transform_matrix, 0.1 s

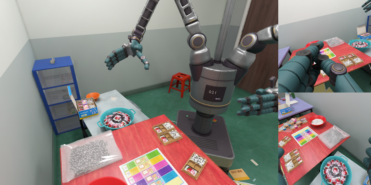R 418 -646 519, 86 4 -51, 4 -100 -1, 202, tips 0 -140 217, 37 140 218, 0 140 218, -37 140 218. L 565 59 421, 46 -88 -11, -88 -44 -21, 0, tips 0 -25 229, 37 -15 249, 0 -48 253, -37 -15 249. Camera 1384 -267 890, -84 -25 -49, -28 96 -1
right matrix: 0.506 0.036 0.862 0.418 0.009 -0.999 0.036 -0.646 0.863 -0.010 -0.506 0.519; gripper: 0.202; thumb: 0.000 -0.140 0.217; index: 0.037 0.140 0.218; middle: 0.000 0.140 0.218; ring: -0.037 0.140 0.218
left matrix: -0.135 -0.876 0.464 0.565 -0.191 -0.436 -0.879 0.059 0.972 -0.207 -0.108 0.421; gripper: 0.000; thumb: 0.000 -0.025 0.229; index: 0.037 -0.015 0.249; middle: 0.000 -0.048 0.253; ring: -0.037 -0.015 0.249

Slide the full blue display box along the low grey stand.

right matrix: 0.524 -0.032 0.851 0.403 -0.027 -0.999 -0.021 -0.677 0.851 -0.013 -0.524 0.486; thumb: 0.000 -0.129 0.224; index: 0.037 0.131 0.224; middle: 0.000 0.131 0.224; ring: -0.037 0.131 0.224
left matrix: -0.013 -0.952 0.306 0.543 -0.196 -0.298 -0.934 0.010 0.980 -0.072 -0.183 0.409; thumb: 0.000 -0.057 0.203; index: 0.037 -0.014 0.249; middle: 0.000 -0.027 0.251; ring: -0.037 -0.014 0.249
